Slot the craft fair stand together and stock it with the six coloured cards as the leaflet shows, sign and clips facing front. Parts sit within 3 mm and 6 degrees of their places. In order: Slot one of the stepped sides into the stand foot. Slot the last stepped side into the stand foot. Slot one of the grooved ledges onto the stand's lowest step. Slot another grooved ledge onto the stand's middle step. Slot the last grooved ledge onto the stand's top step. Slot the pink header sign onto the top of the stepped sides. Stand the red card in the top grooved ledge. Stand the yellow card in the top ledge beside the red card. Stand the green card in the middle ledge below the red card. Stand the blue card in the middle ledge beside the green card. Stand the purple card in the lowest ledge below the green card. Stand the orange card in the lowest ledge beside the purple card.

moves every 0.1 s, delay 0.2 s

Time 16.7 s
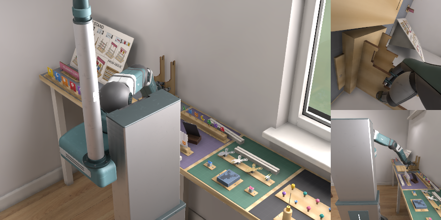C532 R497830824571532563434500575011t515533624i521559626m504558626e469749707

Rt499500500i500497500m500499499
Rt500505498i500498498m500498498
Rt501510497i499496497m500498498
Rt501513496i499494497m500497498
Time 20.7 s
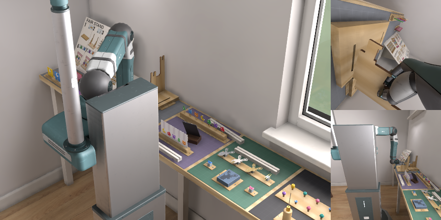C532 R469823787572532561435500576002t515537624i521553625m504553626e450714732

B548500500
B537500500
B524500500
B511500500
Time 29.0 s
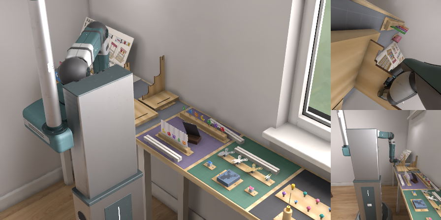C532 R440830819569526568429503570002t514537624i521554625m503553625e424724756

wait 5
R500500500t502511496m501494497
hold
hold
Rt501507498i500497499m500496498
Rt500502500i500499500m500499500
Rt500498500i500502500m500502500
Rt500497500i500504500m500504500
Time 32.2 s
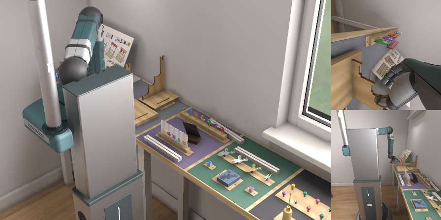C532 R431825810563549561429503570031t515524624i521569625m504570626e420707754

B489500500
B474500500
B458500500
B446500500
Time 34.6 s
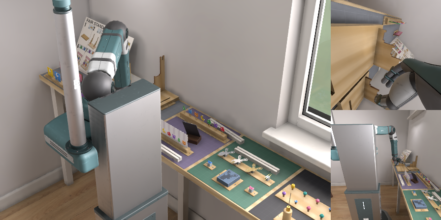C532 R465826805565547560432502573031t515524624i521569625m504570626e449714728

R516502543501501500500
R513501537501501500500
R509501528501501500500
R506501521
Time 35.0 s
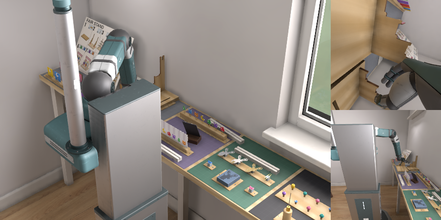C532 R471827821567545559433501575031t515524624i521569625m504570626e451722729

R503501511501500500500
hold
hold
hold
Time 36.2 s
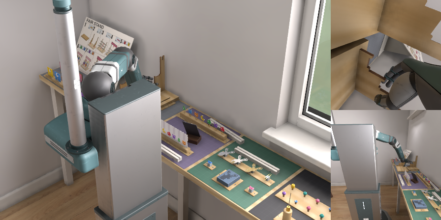C532 R481830837571531563434500575031t515524624i521569625m504570626e453742727

R505502505503500497500
hold
hold
hold
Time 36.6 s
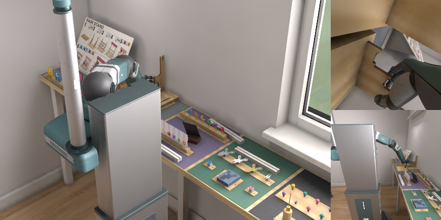C532 R483831839573526564434500575031t515524624i521569625m504570626e454748725

R500500500
hold
Rt500504501i500495500m501494500
hold
Rt500505500i500495500m500494500
Rt500506500i500495500m500494500
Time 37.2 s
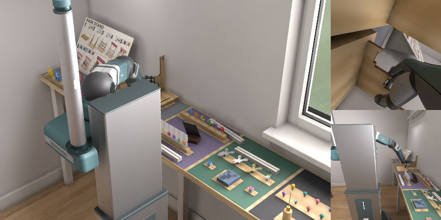C532 R483831839573526564434500575024t515527625i521565625m504565626e454749725

Rt500505500i500495500m500494500
Rt500505500i500495500m500494500
Rt500505500i500495500m500494500
Rt500505500i500495500m500494500
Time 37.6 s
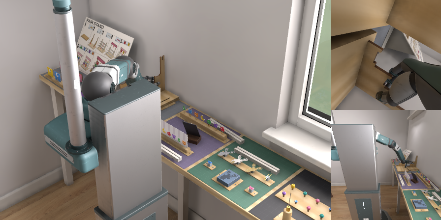C532 R483831839573526564434500575014t515532625i521560625m504559626e454749725

Rt500505500i500494500m500494500
Ri500494500m500498500
Rt500503499i500499500m500498499
Rt500508497i500497498m500497498
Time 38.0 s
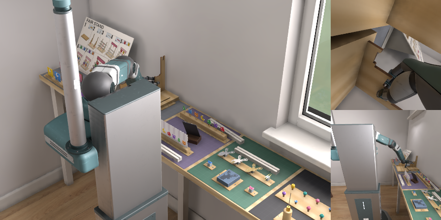C532 R483831839573526564434500575004t515536625i521554626m504554627e454748725

Rt501513496i500495497m500495497
Rt501514495i499493497
Rm500494497
hold
R500499500m501494497
R500495500
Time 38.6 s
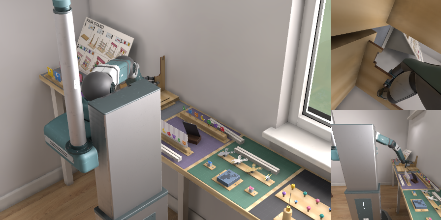C532 R483831839573526564434500575002t515537624i520554625m503554626e454749725

R500491500
R500488500
R500488498
R500486494
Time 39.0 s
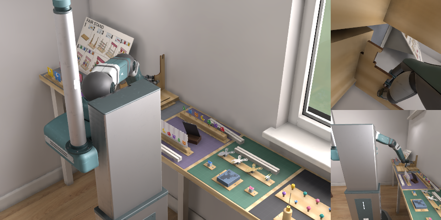C532 R483828839573526564434500575002t515537624i520554625m504554626e454746726

R499486486
R496491472
R494497459
R493500450
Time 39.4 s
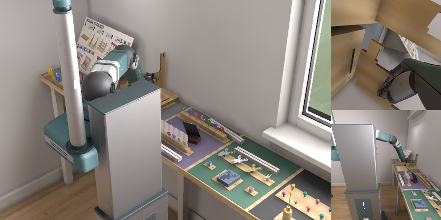C532 R482823835573526564434500575002t516538624i520554625m504553626e454737727

R494501447500501500500
R494501447
R494502446
R494502447
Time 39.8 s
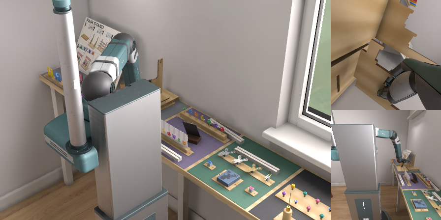C532 R479823814573526563434500575002t516538624i520554625m504553626e454724728

R494502447
R495501452500501500500
R495501457
R496501465
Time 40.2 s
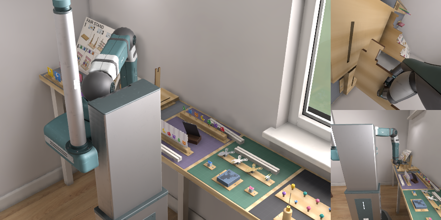C532 R476823793573526563435500576002t516538624i520554625m504553626e455718728

R498501474
R500501486
R500501494
hold
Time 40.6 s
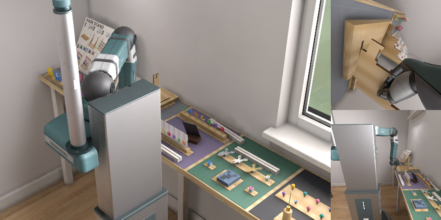C532 R475824779574526562436500576002t516538624i520554625m504553626e456717727

hold
hold
B495500500
Rt500512496i500492497 B489500500
B487500500
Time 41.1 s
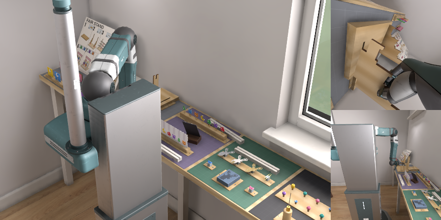C532 R475824779574526562436500576002t516538624i520554625m504553626e456717727

hold
R500500501
hold
hold
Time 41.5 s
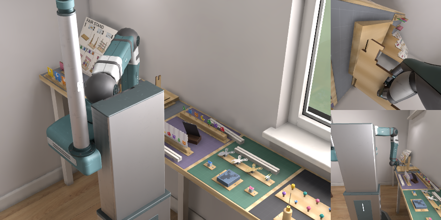C532 R478823776574526562436500576002t516538624i521554625m504553626e459717725

R501499499500500500500
hold
R499500500
hold
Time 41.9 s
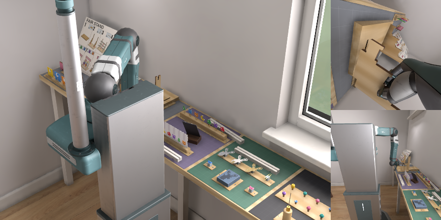C532 R477824776574526562436500576002t516538624i521554625m504553626e458717725

hold
hold
R492502508500498499500
R485504515501496497500
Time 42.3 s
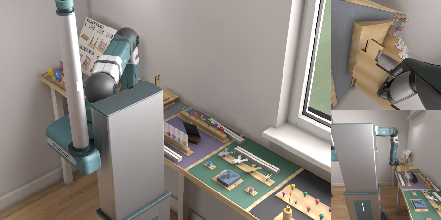C532 R477824776574526562436500576002t516538624i521554625m504553626e458717725

R482505518501495496500
R483504517501495497500
R486503514501496498500
R490503509
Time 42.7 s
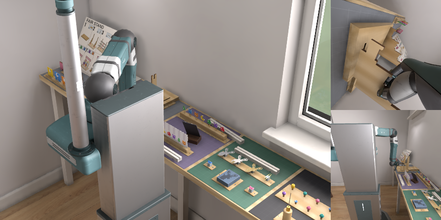C532 R472825782571523566432502573002t516538624i521554625m504553626e454720726

R494501505500498499500
hold
hold
hold
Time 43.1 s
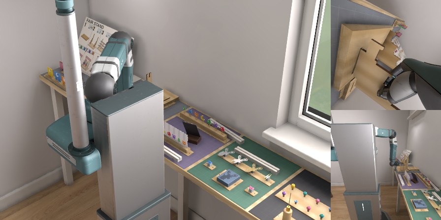C532 R468826786570521569429503571002t516538624i521554625m504553626e452722726

R499501501
R499503501
R499504500
R500503500
R500502500
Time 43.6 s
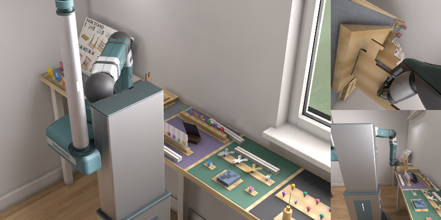C532 R468826786569521569429503570002t516538624i521554625m504553626e452722726

hold
hold
hold
R499501498501500501500
R498502497503500501500
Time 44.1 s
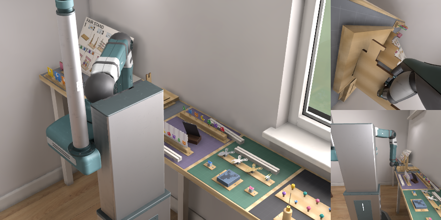C532 R468827786569521569429503570002t515538624i521554625m504553626e452723726

R499504498501500501500
R501505499499501502500
R502506500497501503500
R501506501497501502500
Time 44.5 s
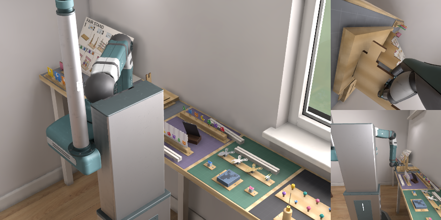C532 R468828786569521569429500571002t513537624i521554625m504553626e452724726

R501506501497500502500
R501507501497501502500t505512496m500495498
R500506500
R499505499498500501500
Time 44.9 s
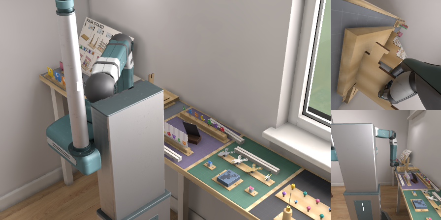C532 R469830787569525568430501571002t513537624i521554625m504553626e452724726

hold
hold
hold
R499499498
R499496498
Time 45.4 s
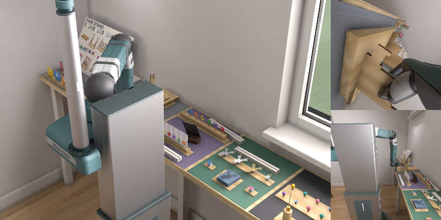C532 R469831787569527567430502572002t514537624i521554625m504553626e452724726

R499494499
R500493500
hold
hold
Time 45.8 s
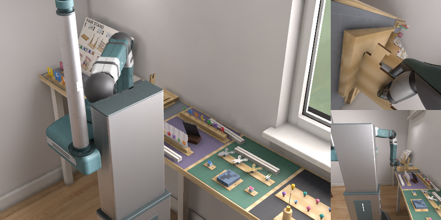C532 R468829787569527567430502571002t515537624i521554625m504553626e452722726

R500499500
hold
R500499500501500499500
R499500498503499497500
R497500497505498494500
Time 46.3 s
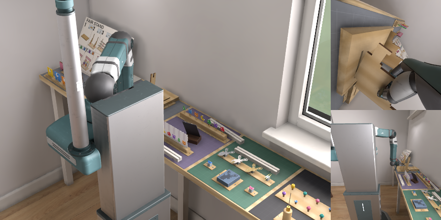C532 R469829787569527567430502571002t515537624i521554625m504553626e452722726

R496499497506498493500
R497499497506498493500t504512496
R498499498505499494500
R498500498504499496500
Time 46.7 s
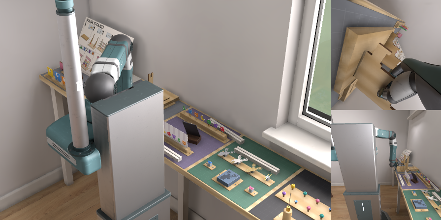C532 R468828786569517570429502570002t515537624i521554625m504553626e452725726

hold
hold
hold
R500500500499500499500
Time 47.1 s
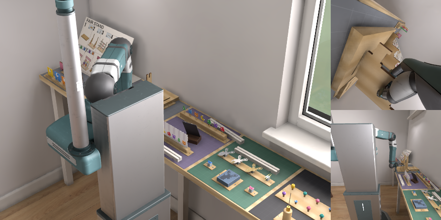C532 R467828785569510571428502570002t516537624i521554625m504553626e451729726

R500500500498500498500
R500500500498500498500
R500500500498500499500
hold
hold
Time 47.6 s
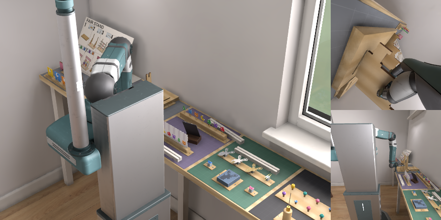C532 R467828785569511571428506569002t516537624i521554625m504553626e451728726

R499501499501500501500
R499503498501500502500
R499504499
R500504500
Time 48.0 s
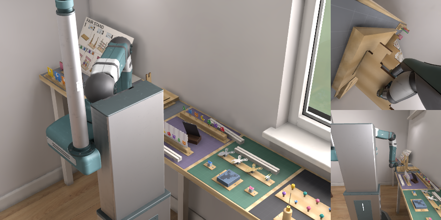C532 R467828785569511571428505569002t516537624i521554625m504553626e451728726

hold
hold
hold
R500499500
R499498500
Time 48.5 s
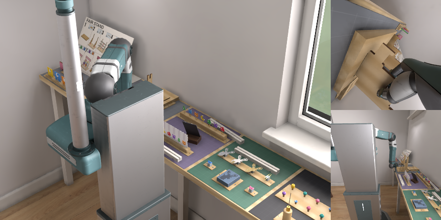C532 R467829785569512571428504569002t516537624i521554625m504553626e451729726

R499497501
R499496501
Rt501512496
hold
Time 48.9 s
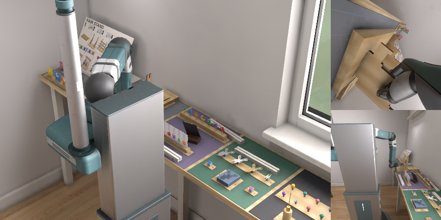C532 R466828785569512571428504569002t516537624i521554625m504553626e451728726

hold
R501499500500500499500
R502499500500500497500
R502499500500500497500
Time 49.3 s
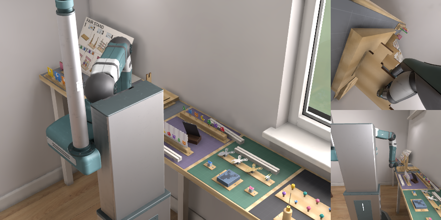C532 R466828785569512571428504569002t516537624i521554625m504553626e451728726

R501499500500500497500
R501499500
hold
hold
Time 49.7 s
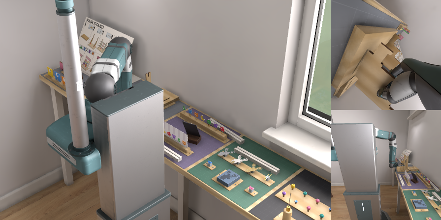C532 R467827785569509572428507569002t516537624i521554625m504553626e451728726

hold
R500502500
R500504500501500501500
R500504500
R500504500
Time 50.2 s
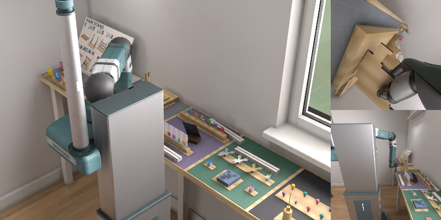C532 R467828785569509571428507569002t516537624i521554625m504553626e451729726

hold
hold
hold
R500500499
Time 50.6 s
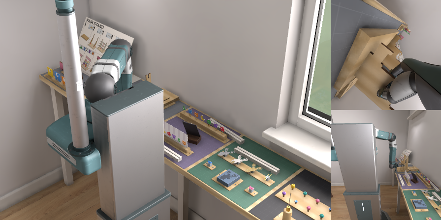C532 R467829785569509571428506569002t516537624i521554625m504553626e451730726

R499500498501500501500
hold
hold
R500502500499500501500
R501503501498500502500
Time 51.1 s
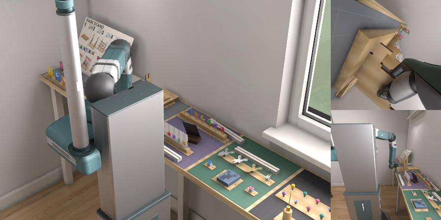C532 R467829785569509572428505569002t516537624i521554625m504553626e451730726

R502504502498501502500
R502504502498501502500
R502505502497501502500
R501505502497500502500
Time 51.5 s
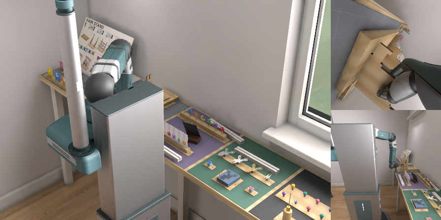C532 R467831785570512571428505570002t516537624i521554625m504553626e451730726

R501504501
R500503500499500501500
hold
hold
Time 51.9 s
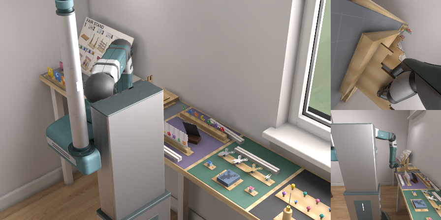C532 R468832786570516570429506570002t515537624i521554625m504553626e452730726

R500500500500500500500
hold
hold
hold
R500500500
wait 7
Rt502511497
Rt501505499i500497499m500498499
Rt500499500i500501500m500501500
Rt500498500i500503500m500503500
Rt500496500i500505500m500505500
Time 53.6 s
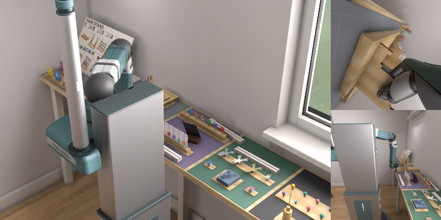C532 R468832786570516570429506570003t515536625i521554625m504553626e452730726

Rt500488500i500514500m500515500
Ri500513500
Rt500492500
hold
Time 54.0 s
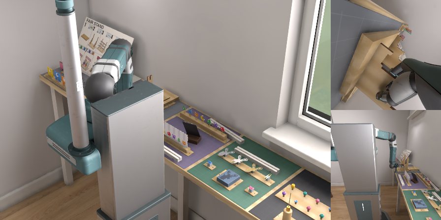C532 R468832786570516570429506570020t515529625i521563625m504563626e452730726

hold
hold
Rm500500499
hold
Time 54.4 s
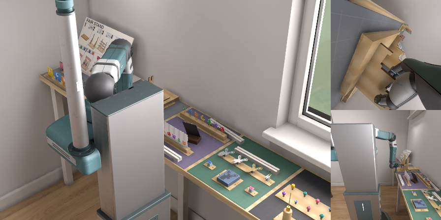C532 R468832786570516570429506570031t515524625i521570625m504569626e452730726

R499500499499500501500t500501500
R497501497498500502500
R495500495496500504500
R494499494494500506500
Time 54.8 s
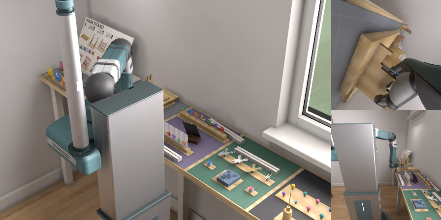C532 R468832786569517570429506570031t515524625i521570625m504569625e452730726

R492497492493500507500
R490496490492500509500
R489495489491501509500
R489495489490501509500
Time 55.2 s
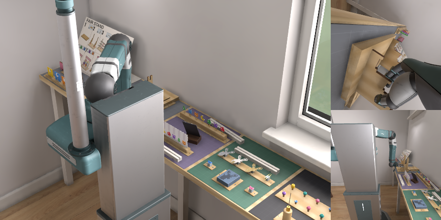C532 R465832783568528568428505569030t515525625i521570625m504569625e451724726

R490496491492501508500
R492497493494501506500
R496499496496501503500
hold
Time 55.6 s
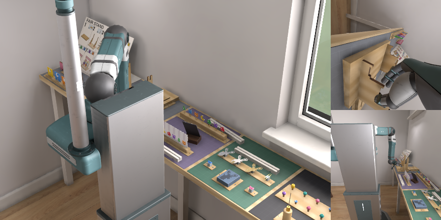C532 R460831778564544563428505570030t515525625i521570625m504569625e449715726

R500500499
R500500500500500500500
hold
hold
hold
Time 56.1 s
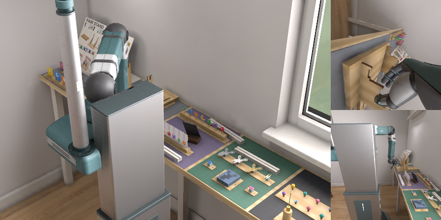C532 R460831778564547561429506570030t515525625i521570625m504569625e448713726

Rt500498500i500503501m500499499
Rt500489501i499513502m501488492
Rt500476501i496523501m501479475
Rt501471500i495526499m502477458
Rt500474497i495523496m501487460
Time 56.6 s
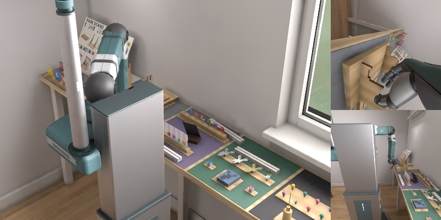C532 R460831778564547561429506570037t515519625i521578627m505561620e448713726

Rt500484497i498514497m500496477
Ri499507498m501498493
Rm500500497
hold
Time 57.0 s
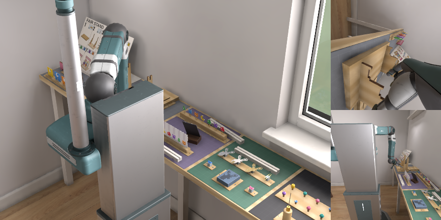C532 R460831778564547561429506570068t515491624i516603624m506543577e448713726

Rt500502501i500498501m500501498
R500494499499501503500t500511502i500488502
R501487498498503506500t500511501
R506484495498506509500t500513501i499486501
R511486490498508511500i499489500
